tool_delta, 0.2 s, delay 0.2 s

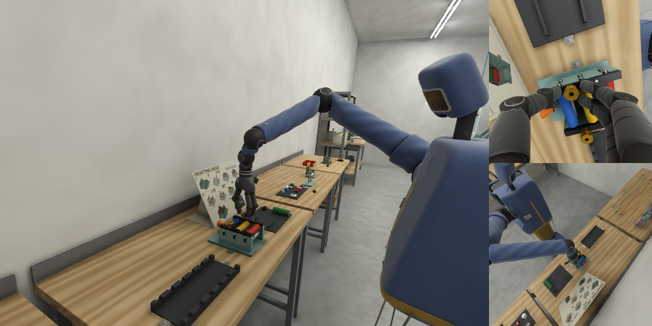R 20 475 1088, 1 100 0, 65 0 -76, 32, tips 0 -28 176, 15 26 178, -15 26 178. Base. Camera 1455, 1 21 98, 100 -5 0

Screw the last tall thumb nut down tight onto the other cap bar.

R498501499500499403501t500500500i500500500m500500500 B500500500
